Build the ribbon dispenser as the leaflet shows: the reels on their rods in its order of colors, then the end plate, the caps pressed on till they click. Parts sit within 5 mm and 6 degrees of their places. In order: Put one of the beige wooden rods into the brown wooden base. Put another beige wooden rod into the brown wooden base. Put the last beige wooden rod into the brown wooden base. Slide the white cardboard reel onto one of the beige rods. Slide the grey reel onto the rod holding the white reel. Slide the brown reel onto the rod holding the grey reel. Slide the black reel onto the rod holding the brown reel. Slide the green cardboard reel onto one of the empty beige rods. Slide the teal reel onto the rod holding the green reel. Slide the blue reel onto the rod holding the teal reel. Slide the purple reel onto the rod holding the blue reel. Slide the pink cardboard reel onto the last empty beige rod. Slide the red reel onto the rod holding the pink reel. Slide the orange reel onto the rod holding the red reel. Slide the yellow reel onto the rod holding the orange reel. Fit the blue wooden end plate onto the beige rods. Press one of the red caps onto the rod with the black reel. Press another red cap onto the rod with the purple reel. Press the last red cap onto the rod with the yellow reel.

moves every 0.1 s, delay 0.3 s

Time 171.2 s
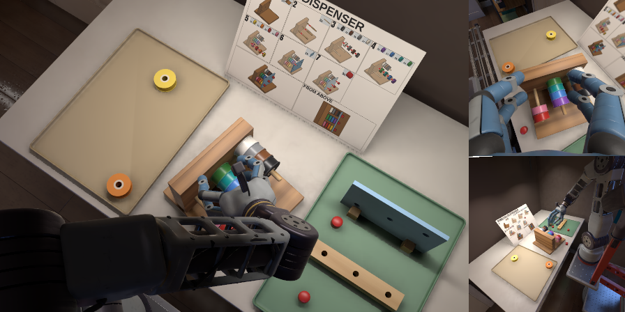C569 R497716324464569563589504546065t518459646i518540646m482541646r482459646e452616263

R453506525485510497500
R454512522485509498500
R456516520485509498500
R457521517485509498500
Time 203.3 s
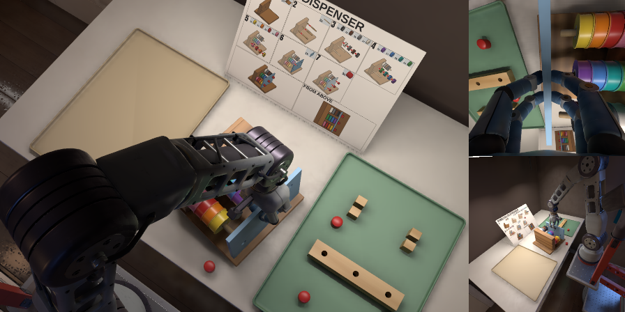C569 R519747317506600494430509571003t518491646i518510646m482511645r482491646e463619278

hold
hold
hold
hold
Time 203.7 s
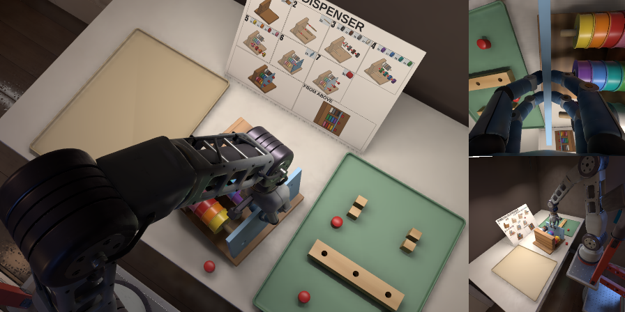C569 R519747317506600494430509571003t518491646i518510646m482511645r482491646e463619278

hold
hold
hold
hold
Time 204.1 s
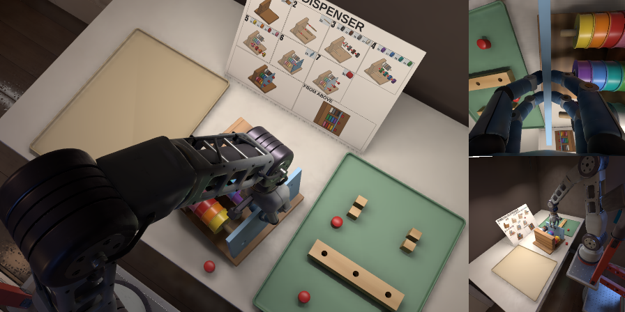C569 R519747317506600494430509571003t518491646i518510646m482511645r482491646e463619278

hold
hold
hold
hold
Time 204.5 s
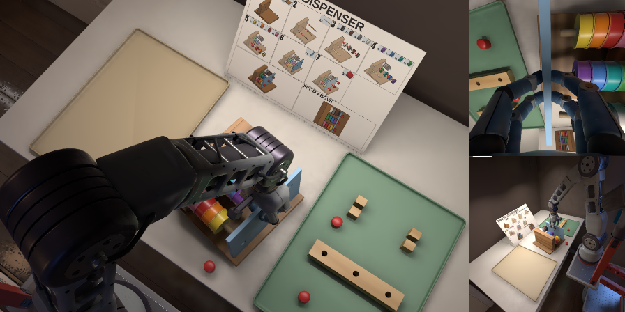C569 R519747317506600494430509571003t518491646i518510646m482511645r482491646e463619278

hold
hold
hold
hold
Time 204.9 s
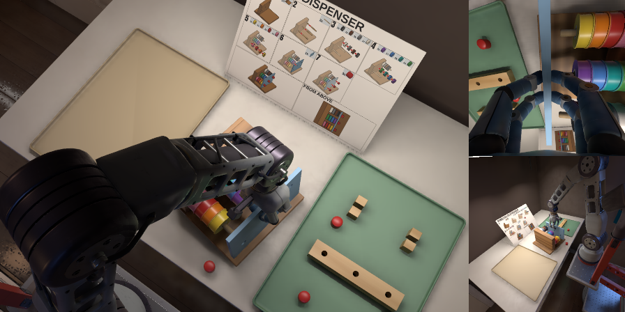C569 R519747317506600494430509571003t518491646i518510646m482511645r482491646e463619278

hold
hold
hold
Ri500465478r500531481
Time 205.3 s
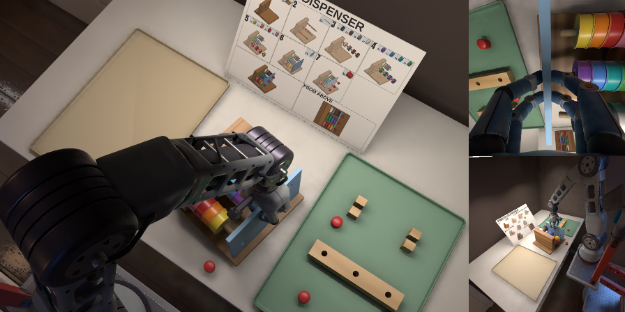C569 R519747317506600494430509571003t518491646i518510646m482511645r482491646e463619278

hold
hold
hold
hold
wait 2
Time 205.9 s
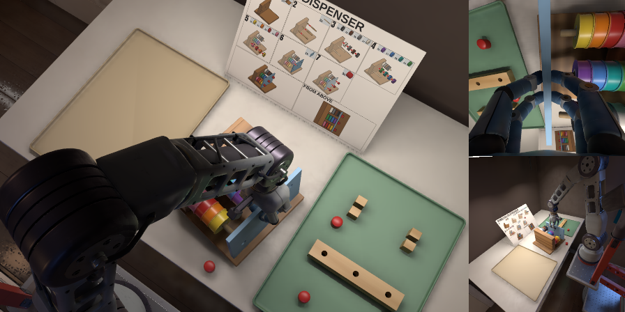C569 R519747317506600494430509571003t518491646i518510646m482511645r482491646e463619278

hold
hold
hold
hold
hold
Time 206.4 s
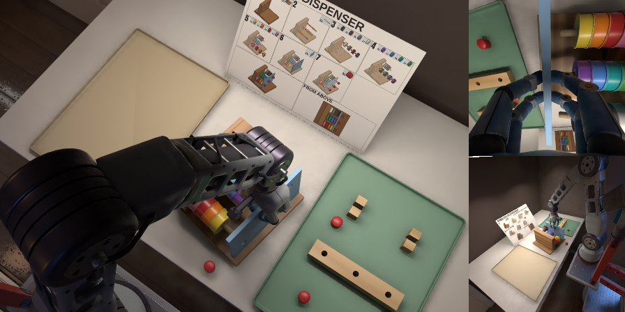C569 R519747317506600494430509571003t518491646i518510646m482511645r482491646e463619278

hold
hold
R498501501499500499500
R496501503498500498500
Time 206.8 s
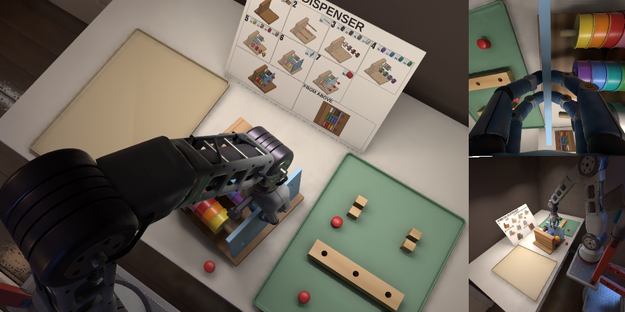C569 R519747317506600494430509571003t518491646i518510646m482511645r482491646e463619278

R493501505497501497500
R491501506496501496500
R491501506497501497500
R493500505
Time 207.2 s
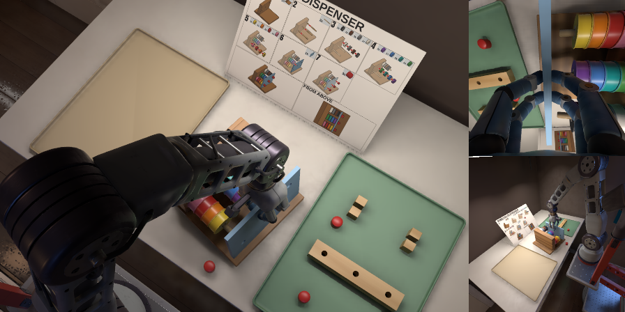C569 R518747318509599491430513571003t518491646i518510646m482511646r482491646e462619279

R495500505499500500500
R496500505
R497500505500500500500
R496500504
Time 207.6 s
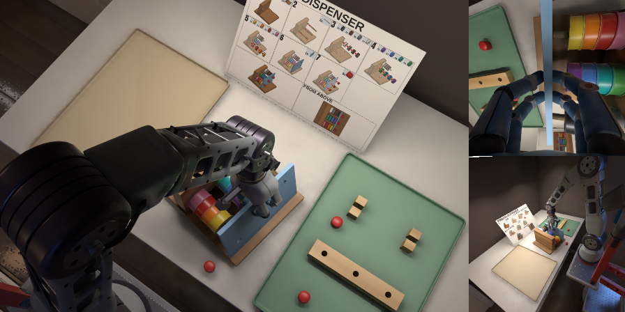C569 R515747319512599488431517571003t518491646i518511646m482511646r482491646e461619280

R496500504
R496500504
R497499504502500502500
R497498502504500504500
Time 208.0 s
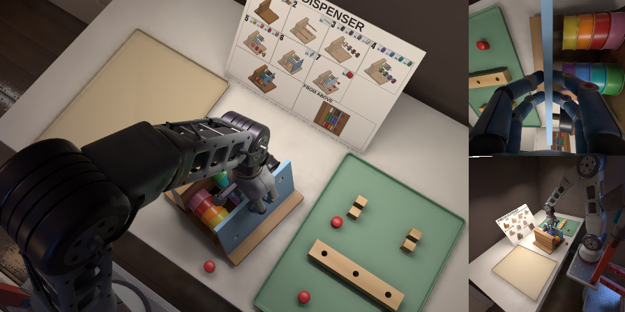C569 R514747321512598487431517571003t518491645i518511646m482511646r482491646e460619281

R499498500507500507500
R501498499510500510500
R501499500509500509500
R500500501506500506500i500464477r500531482
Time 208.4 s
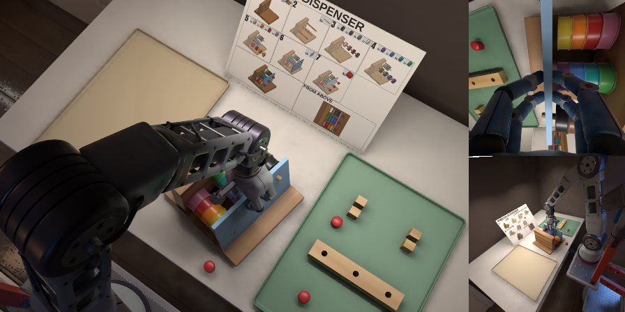C569 R512747323509599491431512571003t518491645i518511646m482511646r482491646e460619281

R499500501503500503500
hold
hold
hold
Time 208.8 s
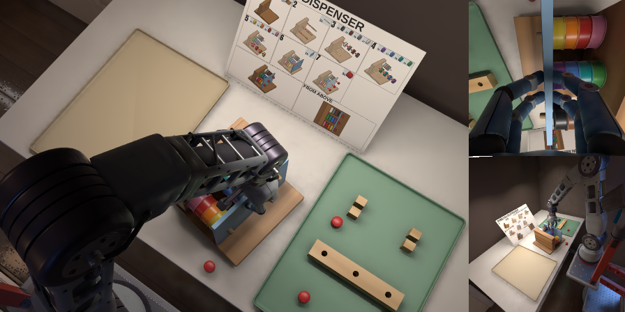C569 R512747323498600502430497572003t518491645i518511646m482511646r482491646e462619278

hold
hold
hold
R500499500499500499500
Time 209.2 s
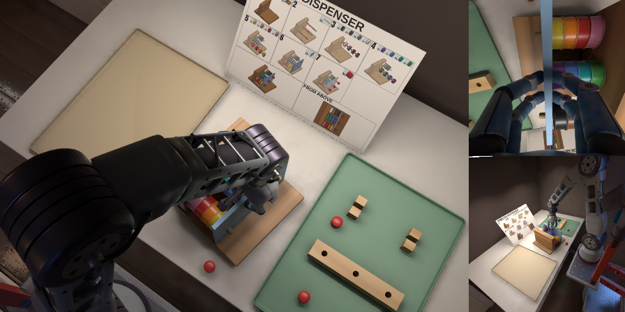C569 R512747323497600503430496572003t518491645i518511646m482511646r482491646e462619278

hold
R500499500498499498500
R500500500498499498500
hold
hold
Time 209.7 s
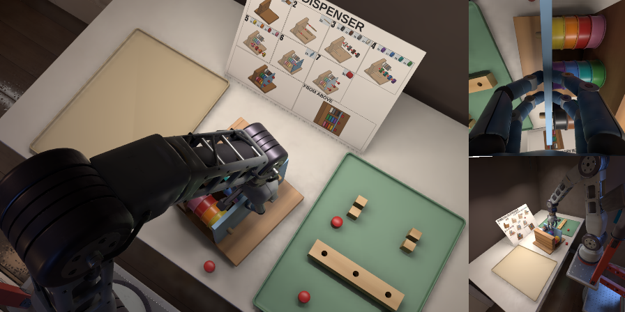C569 R512747323498600502430498572003t518491645i518511646m482511646r482491646e461619278

Rt500518491i500472484m500476488r500524488
R500499500t500506498i500490496m500491497r500509497
Rt500499500i500500501m500500501r500500501
Ri500501500m500501500r500500499
Rt500500499r500500499
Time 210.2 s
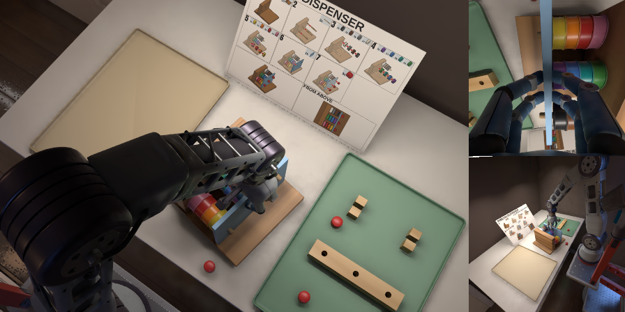C569 R512747323500600500430500571003t518491646i518511646m482511646r482491646e461619279

Rt500500499i500500499m500500499r500500499
Rt500498499i500502499m500502499r500498499
R500499500t500493500i500507499m500507499r500492499
R500496500t500488501i500510500m500511500r500487500
R500492500t500487501i500512500m500512501r500487501
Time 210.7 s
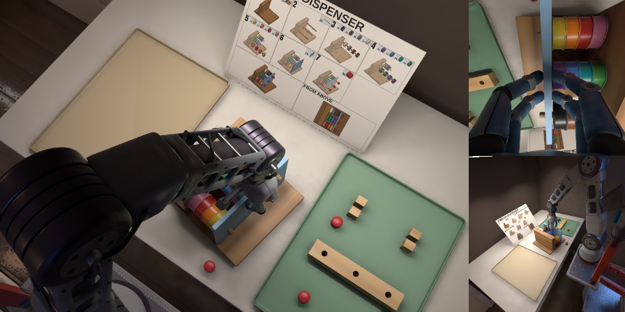C569 R512746323500600500430500571008t518489646i518513647m482513646r482489647e461619278

R500484500t500488501i500511501m500512501r500488501
R501477500499501499500t500492500i500508500r500492500
R502473497500505498500i500505500
R504475493500508497500r500497500
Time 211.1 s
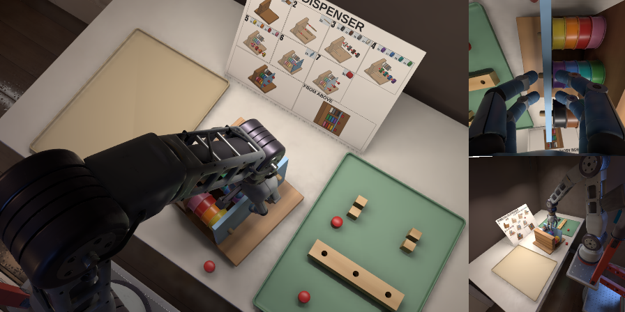C569 R512744323500600500430500571032t518476646i518524647m482524646r482476646e459618277

R507480487500512496500
R511488483500516495500
R513496479500518494500
R514503477499519493500
